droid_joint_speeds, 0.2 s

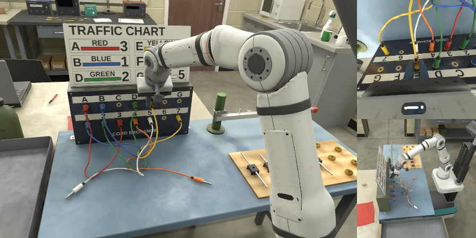R joints -17 22 91 -13 44 28, 675 148 1031, 44 -3 -90, 7 100 0, 13. Torso joints 407. Base. Camera -108 362 1464, 79 -33 -52, -34 -94 8

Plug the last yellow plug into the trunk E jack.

[-0.01, -0.01, 0.02, -0.01, 0.00, 0.02, 1.00, 0.000, 0.000, 0.000, 0.00]
